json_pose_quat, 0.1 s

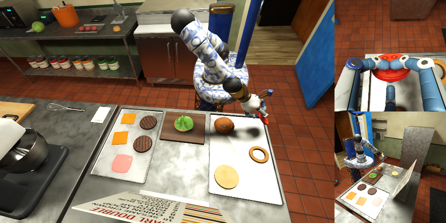R 350 229 113, 2 71 -70, 86 -37 -35, 7, tips 0 -9 132, 9 3 132, -14 9 134. Base. Camera 911 -71 755, -62 -20 -75, -19 98 -10
{"arm": {"position": [0.350, 0.229, 0.113], "rotation": [0.331, -0.802, -0.456, -0.198], "gripper": 0.007, "thumb": [0.000, -0.009, 0.132], "index": [0.009, 0.003, 0.132], "middle": [-0.014, 0.009, 0.134]}, "base": [0.000, 0.000, 0.000]}

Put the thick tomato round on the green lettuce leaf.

{"arm": {"position": [0.350, 0.226, 0.114], "rotation": [0.330, -0.803, -0.454, -0.199], "gripper": 0.000, "thumb": [0.000, -0.007, 0.131], "index": [0.005, 0.003, 0.130], "middle": [-0.008, 0.004, 0.130]}}
